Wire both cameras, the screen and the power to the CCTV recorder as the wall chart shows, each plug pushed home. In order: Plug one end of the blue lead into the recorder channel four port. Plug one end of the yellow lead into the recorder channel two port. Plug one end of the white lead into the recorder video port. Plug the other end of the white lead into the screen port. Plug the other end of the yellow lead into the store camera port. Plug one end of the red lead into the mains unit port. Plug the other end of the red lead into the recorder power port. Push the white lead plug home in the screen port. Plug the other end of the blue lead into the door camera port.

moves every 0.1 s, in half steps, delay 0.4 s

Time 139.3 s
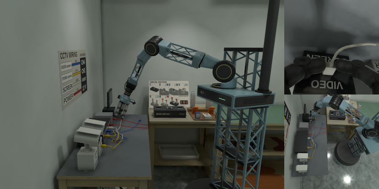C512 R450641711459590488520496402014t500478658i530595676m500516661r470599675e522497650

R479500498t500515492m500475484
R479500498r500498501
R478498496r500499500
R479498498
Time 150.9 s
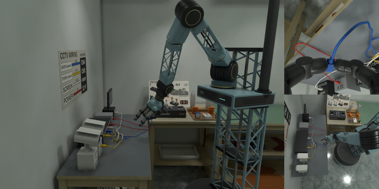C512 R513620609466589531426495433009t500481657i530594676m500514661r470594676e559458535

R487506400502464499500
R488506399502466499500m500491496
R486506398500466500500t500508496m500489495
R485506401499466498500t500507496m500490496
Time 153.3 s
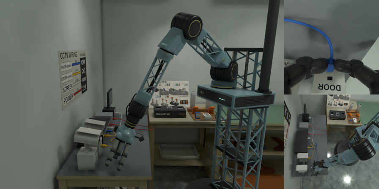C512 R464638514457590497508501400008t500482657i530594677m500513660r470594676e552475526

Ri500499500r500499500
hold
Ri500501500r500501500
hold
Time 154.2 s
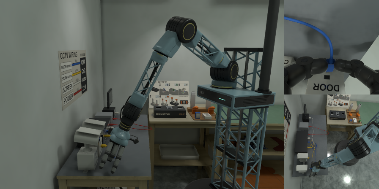C512 R459640512456590496509500400009t500482657i530594677m500514661r470594677e548478528

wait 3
R496500501497500499500
R490498500494500499500
R481498501491502497500
R477496499488502496500
R475496503489502498500i500500499m500490495r500500499
R478496500m500491495
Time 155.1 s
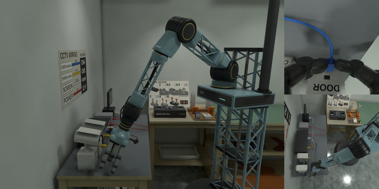C512 R458640512456590495509499400009t500482657i530594677m500514661r470594677e547478529

R484498499497500499500
R487500499497500499500t500506496r500501500
R488500501
R488500501
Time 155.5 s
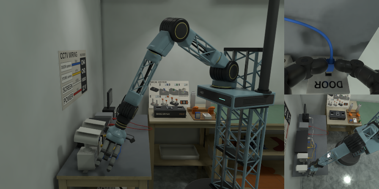C512 R454640513458590490507492401009t500482657i530594677m500514661r470594677e541478537

R491500501
R493500500
Rt500508496m500489494
Rt500509495i500501500m500486493
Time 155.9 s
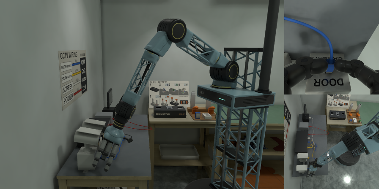C512 R451640512458590489507491401010t500482657i530594676m500514661r470595676e538478541

Rt500510495m500484492
Rt500511494m500483491
Rt500514492m500478487
R496500498t500515491m500477486
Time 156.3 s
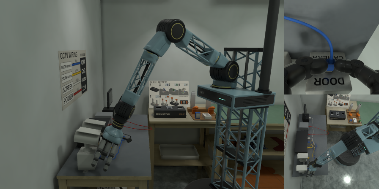C512 R450640512458590489507491401009t500482657i530594676m500514661r470595676e537479542

R494500499t500516491
R492500498m500477486
R489500498500498500500
R486500497
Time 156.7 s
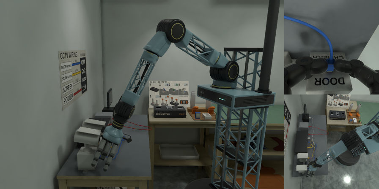C512 R450640513458590489507491401009t500482657i530595676m500514660r470595676e537479542

R486500497
R483500497
R481500496
R479500498t500515492m500476484
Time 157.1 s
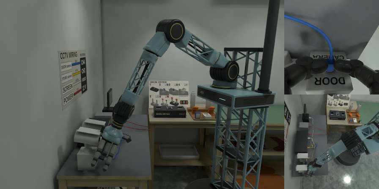C512 R450640513458590489507491401008t500482657i530595676m500513660r470595676e536479543

R476500497
R476502497
R482502498
R489502498
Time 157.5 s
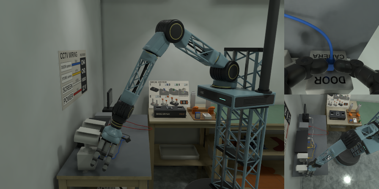C512 R449640513458590489507492401008t500482657i530595676m500513660r470595676e536479544

hold
hold
R498502501
R498502501500500500500
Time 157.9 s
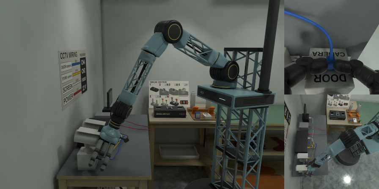C512 R447640513458590489507491401008t500482657i530595676m500513660r470595676e534480546

hold
hold
R500500500
hold
hold
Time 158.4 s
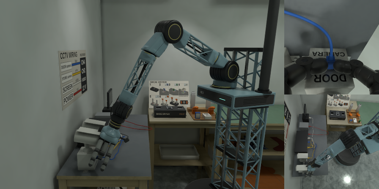C512 R447640513458590489507491401008t500482658i530595676m500513660r470595676e534480545

hold
Rt500511494m500483490
R494500499t500503499m500494498
R492502498t500499500m500500501
Rm500501500
R494502499t500499500
Rt500498500m500502500
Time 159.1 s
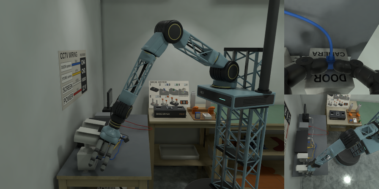C512 R447640513458590489507491401008t500482658i530595676m500513660r470595676e535480545

R497502499t500496500m500504500
R497502499t500493500i500511494m500509500r500511494
Rt500495500i500517491m500507500r500517491
Rt500499500i500517490m500504500r500520488
